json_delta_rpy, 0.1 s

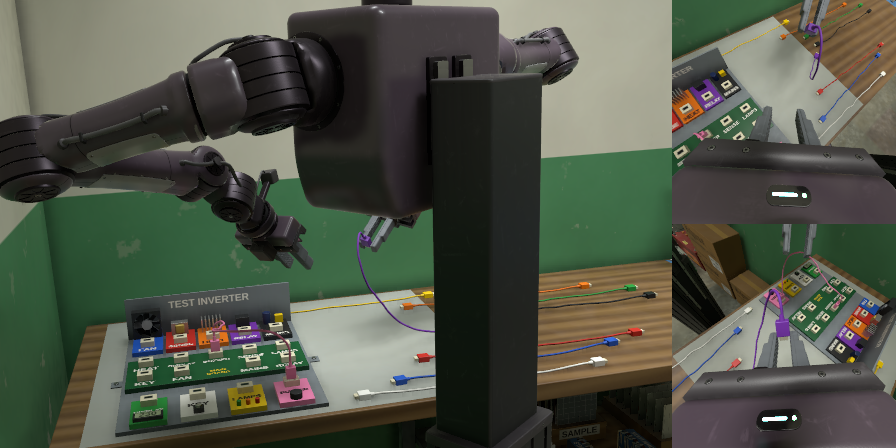R 315 -255 1064, -2 78 -62, 97 16 18, 17. L 319 -53 1074, 8 -71 -70, -98 -18 7, 34. Base. Camera -612 840 1442, 66 -71 -23, -74 -67 -5

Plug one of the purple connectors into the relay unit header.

{"right": {"position": {"x": 4.9, "y": 20.4, "z": -9.5}, "rotation": {"roll": 2.6, "pitch": 2.1, "yaw": -1.4}, "grip": 0.00}, "left": {"position": {"x": 4.3, "y": -6.5, "z": -1.8}, "rotation": {"roll": -1.6, "pitch": -0.9, "yaw": -2.2}}}
